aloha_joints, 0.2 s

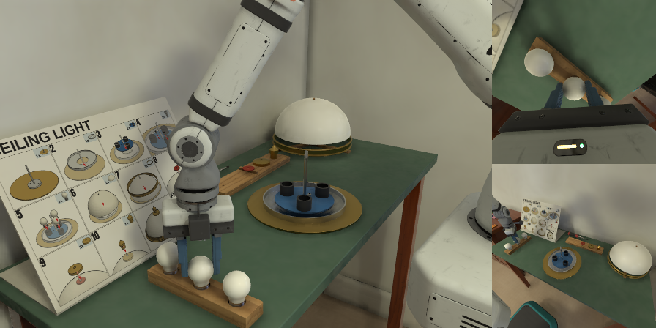R joints -37 41 108 0 30 -103, 468 311 60, 0 0 -100, -64 -76 0, 41. Torso joints 516. Base. Camera -10 744 497, 61 -70 -37, -76 -65 -1
[-0.652, 0.717, 1.892, 0.003, 0.529, -1.792, 0.38, 0.516, 0.000, 0.000, 0.000]

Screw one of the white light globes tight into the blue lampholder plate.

[-0.652, 0.687, 1.893, 0.003, 0.557, -1.792, 0.34, 0.516, 0.000, 0.000, 0.000]
